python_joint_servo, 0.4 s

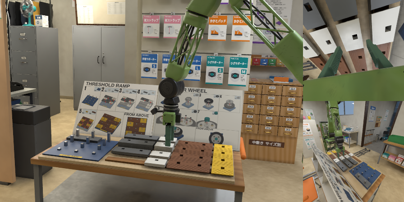R joints 13 40 122 0 18 -14, 711 -154 59, 0 0 -100, 1 -100 0, 70. Torso joints 586. Base. Camera 491 1097 478, 23 -95 -19, -97 -24 3
arm.servo_j([0.232, 0.702, 2.123, 0.002, 0.317, -0.246])
arm.gripper.move(0.070)
torso.move(0.586)
base.move(0.000, 0.000, 0.000)

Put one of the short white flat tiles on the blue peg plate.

arm.servo_j([0.232, 0.723, 2.129, -0.003, 0.284, -0.234])
